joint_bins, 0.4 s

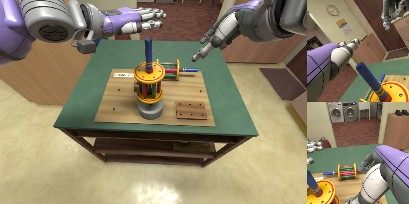R joints 142 60 -99 138 64 -69 120, 461 -98 373, 21 53 -82, 93 -37 0, 44, tips 15 6 125, 15 87 126, 6 44 74, -10 40 66. L joints 117 58 -87 123 60 -33 36, 522 56 335, 33 -33 -88, -62 63 -47, 30, tips 55 -104 75, 27 -144 96, 4 -153 102, -18 -145 97. Torso joints 435. Base. Head 3 53. Camera 159 3 549, 60 3 -80, 5 -100 0

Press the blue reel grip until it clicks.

128 128 128 128 128 128 128 116 128 128 128 128 128 128 128 128 128 128 128 128 133 181 125 126 224 143 22 80 128 128 128 128 128 128 128 128 128 128 128 128 128 128 128 128 128 128
